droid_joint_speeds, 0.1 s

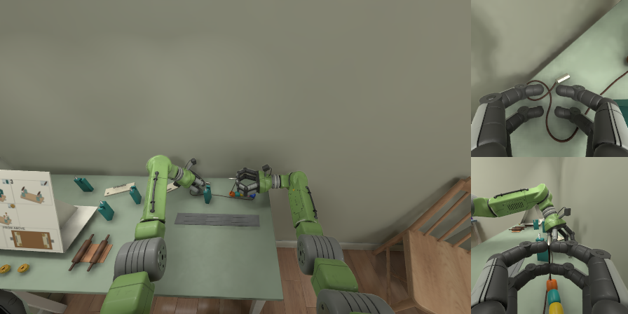R joints 4 28 20 40 127 -116 35, 609 19 102, -1 100 -3, 100 1 1, 1, tips 19 -9 131, 18 8 131, -18 6 130, -18 -6 130. L joints 11 10 54 39 59 -99 65, 674 194 10, 40 -41 -82, -71 -70 0, 16, tips 18 16 130, 18 -16 131, -18 -16 130, -18 16 130. Torso joints 629. Base. Camera 118 3 665, 76 2 -65, 3 -100 0

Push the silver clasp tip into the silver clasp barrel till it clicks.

[0.00, 0.00, 0.00, 0.00, 0.00, 0.00, 0.00, 1.00, 0.000, 0.000, 0.000, 0.000, 0.000, 0.000, 0.000, 0.000, 0.000, 0.000, 0.000, 0.000, 0.00, 0.00, 0.00, 0.00, 0.00, 0.00, 0.00, 0.92, 0.000, -0.025, 0.005, 0.000, 0.033, 0.000, 0.000, 0.021, 0.001, 0.000, -0.027, 0.008, 0.000, 0.000, 0.000, 0.00]
